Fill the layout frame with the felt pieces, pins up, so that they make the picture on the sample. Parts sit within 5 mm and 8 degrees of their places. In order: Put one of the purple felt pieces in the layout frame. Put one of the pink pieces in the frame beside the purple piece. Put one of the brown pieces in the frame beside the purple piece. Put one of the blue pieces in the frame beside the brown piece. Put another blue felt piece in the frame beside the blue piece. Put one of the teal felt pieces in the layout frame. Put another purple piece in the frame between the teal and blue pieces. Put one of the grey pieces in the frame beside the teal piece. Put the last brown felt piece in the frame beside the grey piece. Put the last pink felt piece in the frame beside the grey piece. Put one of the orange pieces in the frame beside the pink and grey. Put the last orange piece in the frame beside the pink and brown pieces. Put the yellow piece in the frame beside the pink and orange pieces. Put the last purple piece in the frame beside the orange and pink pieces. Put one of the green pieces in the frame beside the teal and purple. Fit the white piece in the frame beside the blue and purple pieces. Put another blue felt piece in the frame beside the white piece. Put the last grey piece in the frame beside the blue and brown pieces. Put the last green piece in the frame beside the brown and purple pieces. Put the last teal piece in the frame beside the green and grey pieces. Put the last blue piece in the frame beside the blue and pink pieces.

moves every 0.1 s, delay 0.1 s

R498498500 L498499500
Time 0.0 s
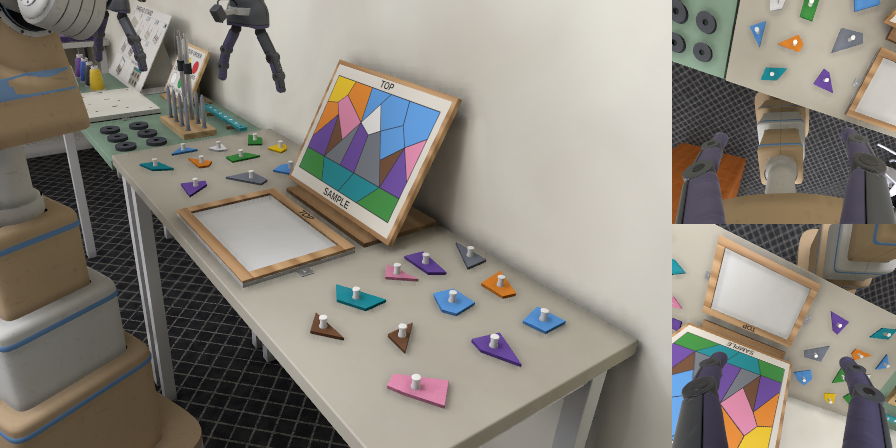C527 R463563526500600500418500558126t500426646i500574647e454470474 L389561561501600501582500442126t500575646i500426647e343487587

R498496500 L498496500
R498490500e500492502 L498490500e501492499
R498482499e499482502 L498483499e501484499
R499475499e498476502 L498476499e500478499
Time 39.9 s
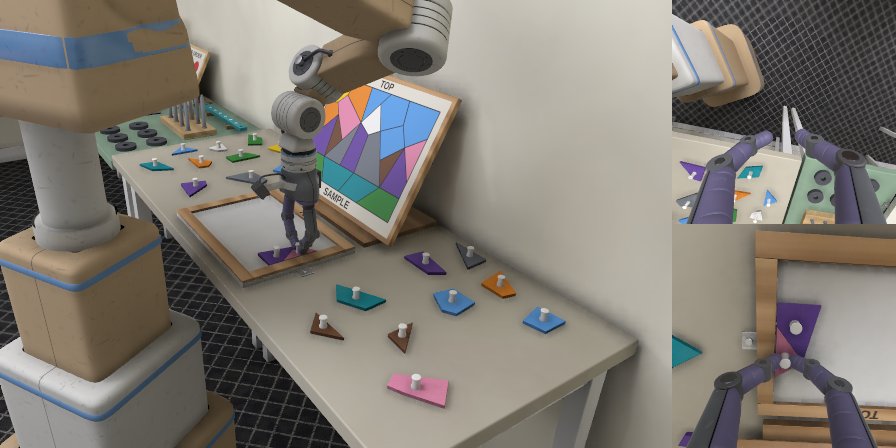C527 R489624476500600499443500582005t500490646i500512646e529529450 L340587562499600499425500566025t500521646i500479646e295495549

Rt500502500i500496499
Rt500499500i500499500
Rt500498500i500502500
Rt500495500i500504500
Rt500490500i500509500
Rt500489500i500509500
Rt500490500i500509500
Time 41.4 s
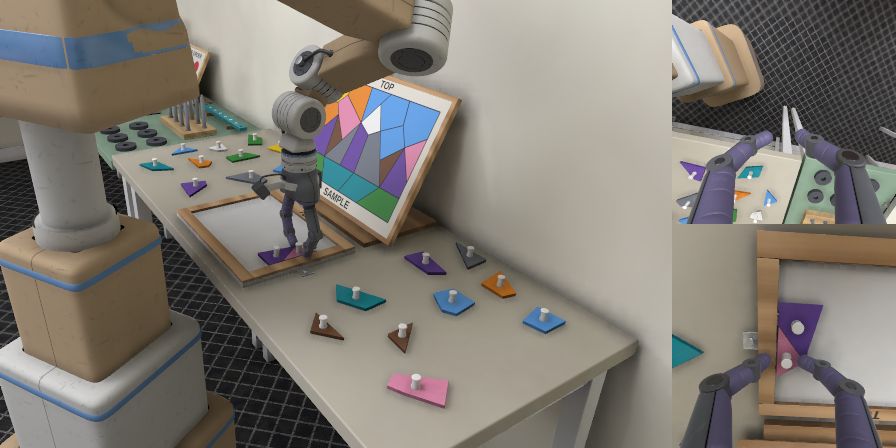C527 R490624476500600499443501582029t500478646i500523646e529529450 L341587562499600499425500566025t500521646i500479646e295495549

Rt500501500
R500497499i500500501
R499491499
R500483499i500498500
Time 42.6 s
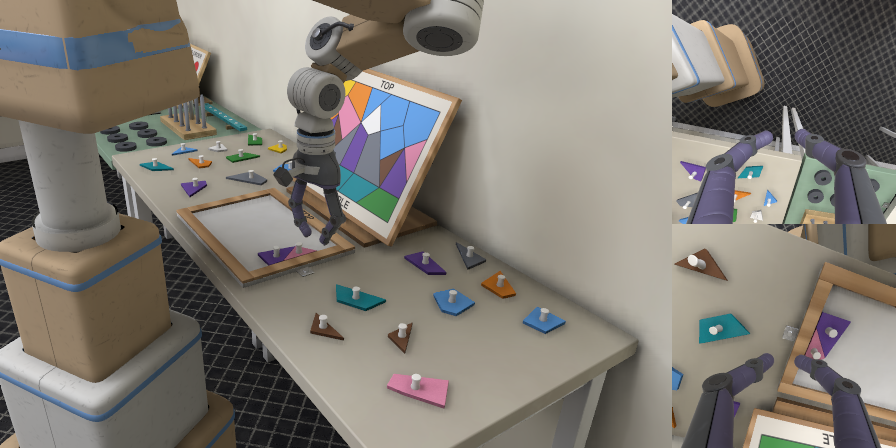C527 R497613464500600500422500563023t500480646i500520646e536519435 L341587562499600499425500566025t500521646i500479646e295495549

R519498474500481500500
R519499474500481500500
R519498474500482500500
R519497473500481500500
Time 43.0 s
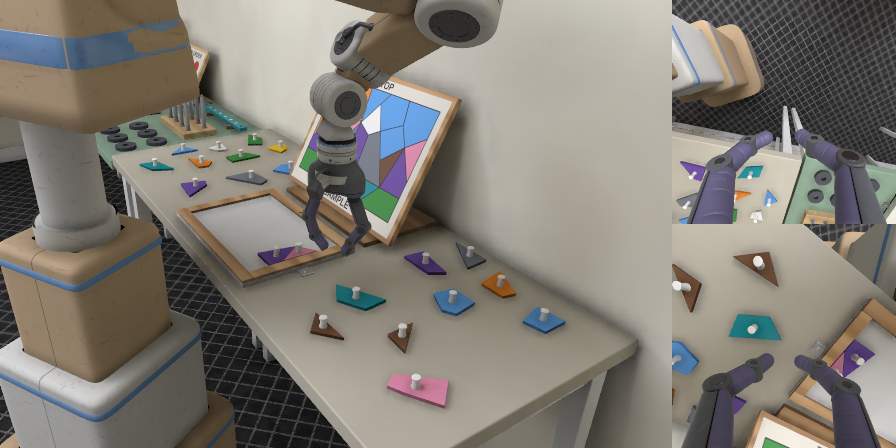C527 R506612454500600500408500540023t500480646i500520646e537514419 L341587562499600499425500566025t500521646i500479646e295495549

R519497473500481500500
R518498474500482500500
R517500474500482500500
R517501475500481500500
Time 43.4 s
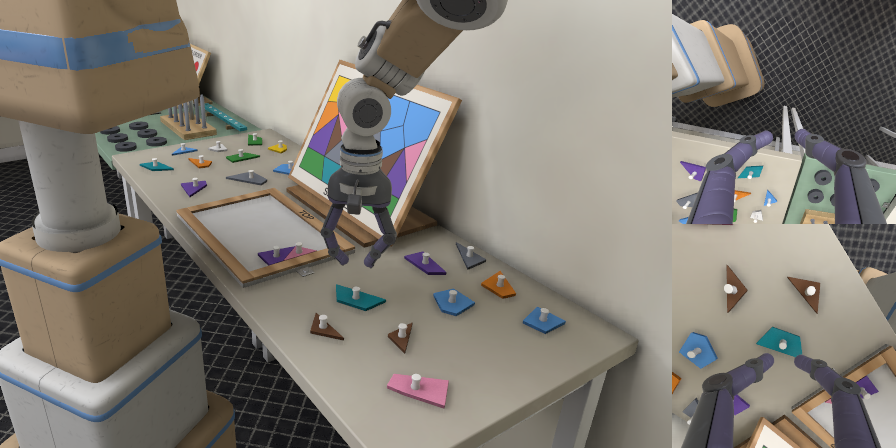C527 R514612443500600500401500514023t500480646i500520646e535506405 L341587562499600499425500566025t500521646i500479646e295495549

R518501473500481500500
R518501473500482500500
R518502471500481500500
R517503471500481499500
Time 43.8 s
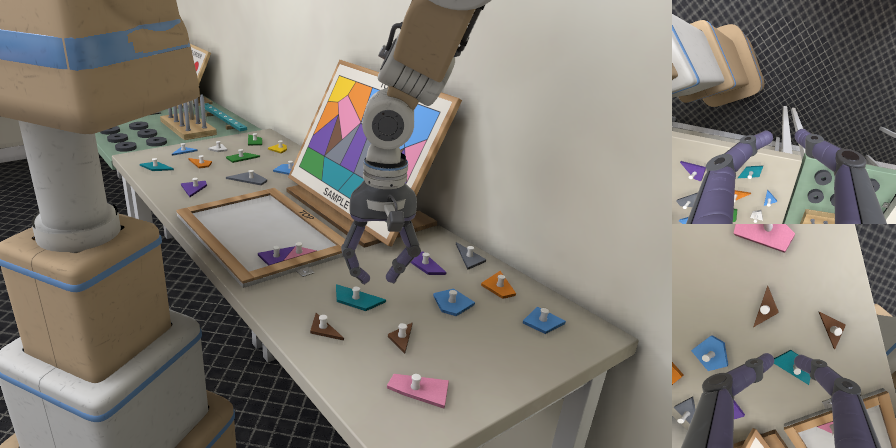C527 R521612432500600499401500487023t500480646i500520646e532501396 L341587562499600499425500566025t500521646i500479646e295495549

R515504473501483499500
R512507479501487500500e496497492
R507510487500491500500
R503512495
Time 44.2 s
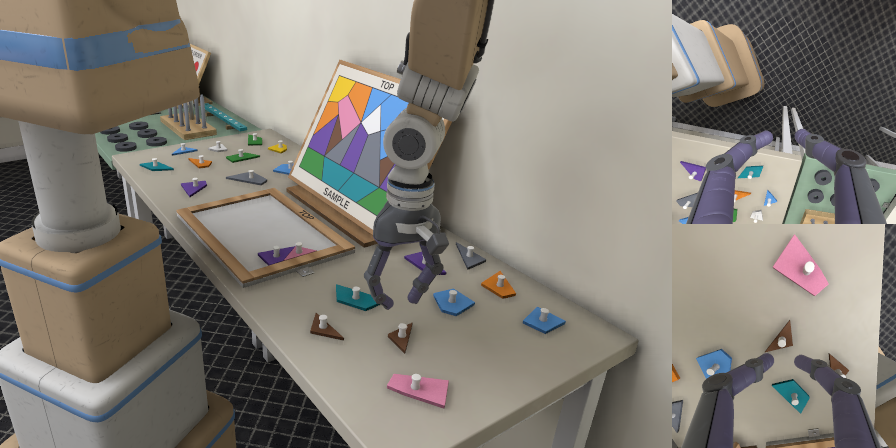C527 R528615421500600500407500463023t500480646i500520646e529497392 L341587562499600499425500566025t500521646i500479646e295495549

R500512498
R499510499
R499508500
R499505500
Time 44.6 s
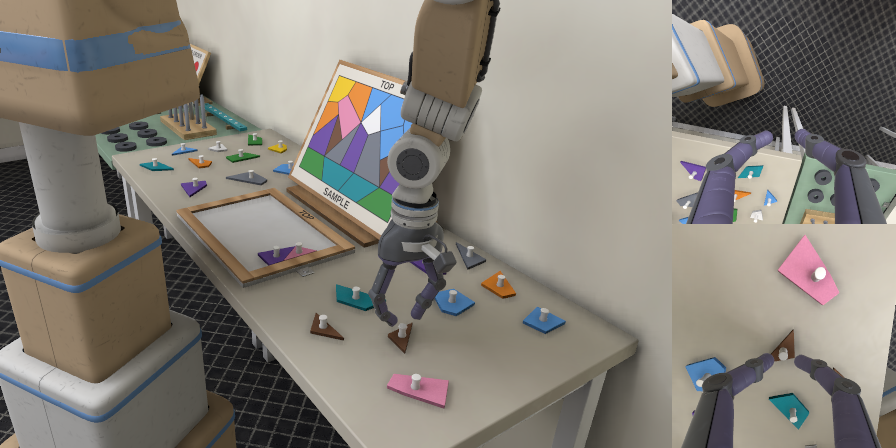C527 R529620420500600499408500460023t500480646i500520646e531500394 L341587562499600499425500566025t500521646i500479646e295495549

hold
hold
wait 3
R498498500
hold
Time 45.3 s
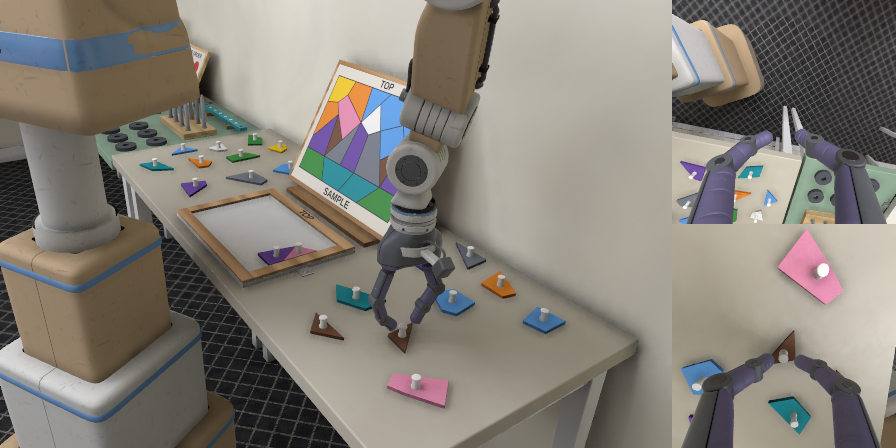C527 R529622420500600499408500460023t500480646i500520646e531501395 L341587562499600499425500566025t500521646i500479646e295495549

hold
hold
R499503501
R499506502
R500508502
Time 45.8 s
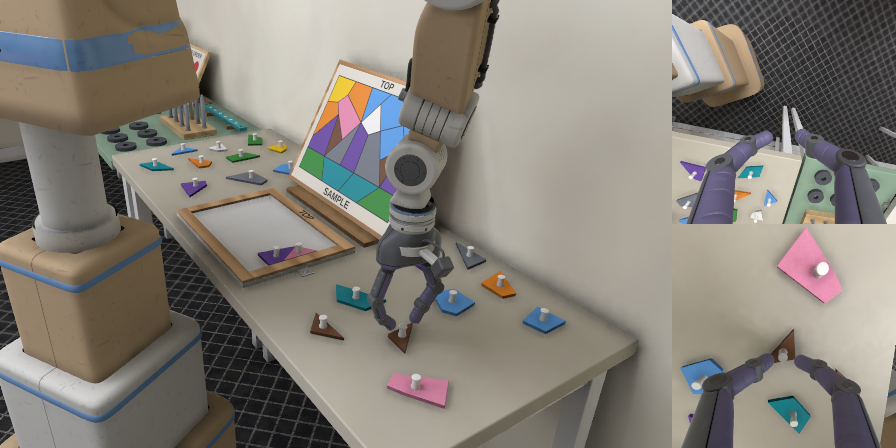C527 R529622420500600499408500460023t500480646i500520646e531502396 L341587562499600499425500566025t500521646i500479646e295495549

R500507501
R500506501
R500504500
R500503500
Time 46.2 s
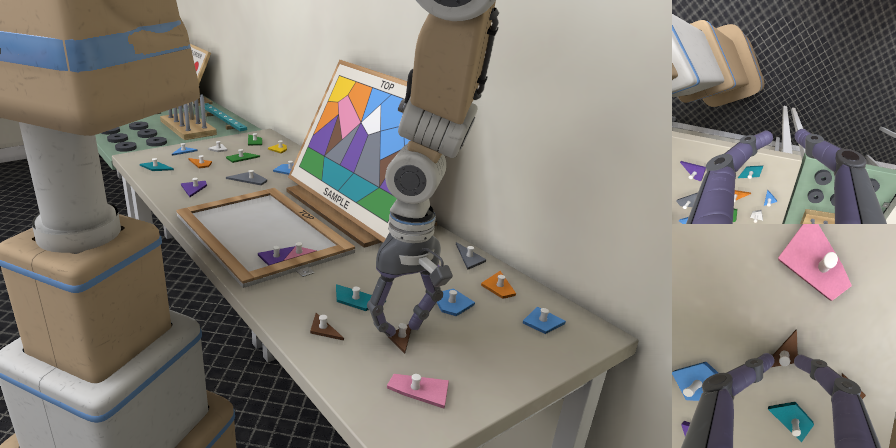C527 R529626421500600499408500460023t500480646i500520646e532504398 L341587562499600499425500566025t500521646i500479646e295495549

hold
R500501500
hold
Ri500501501
hold
Ri500501502
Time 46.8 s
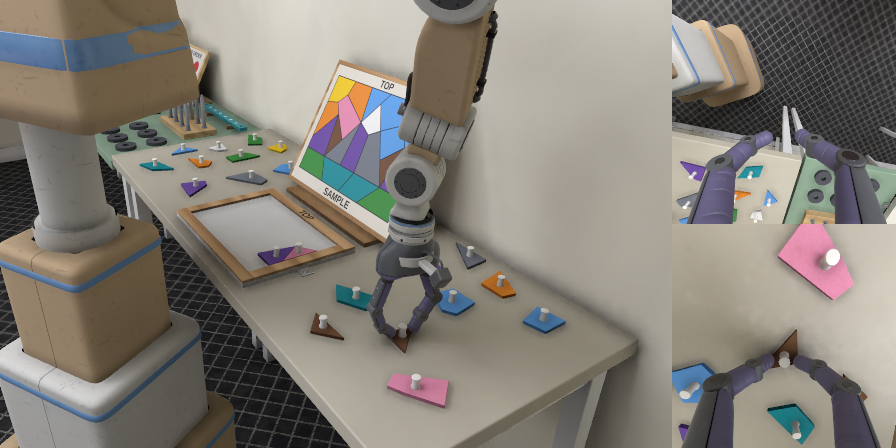C527 R529627421500600499408499460022t500480646i500519646e533505399 L341587562499600499425500566025t500521646i500479646e295495549

R501501499
R501501498i500502502
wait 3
Ri500503502
hold
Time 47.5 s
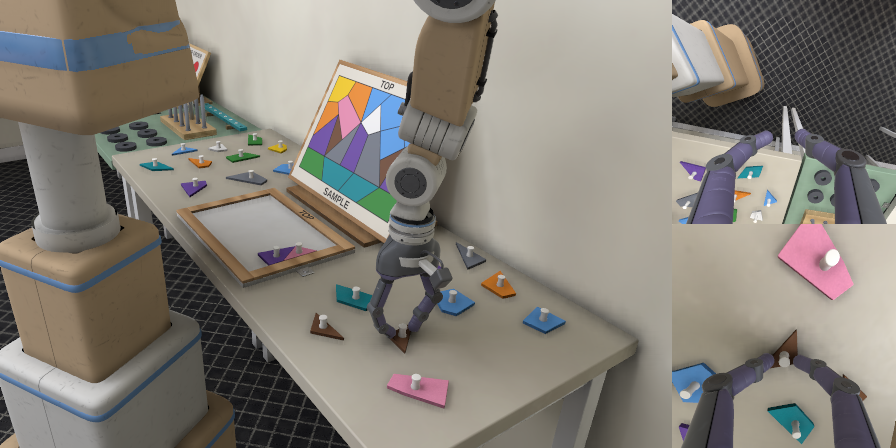C527 R529626421500600499408499460022t500480646i500519646e533505399 L341587562499600499425500566025t500521646i500479646e295495549

hold
Ri500503502
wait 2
R501502497
Ri500504502
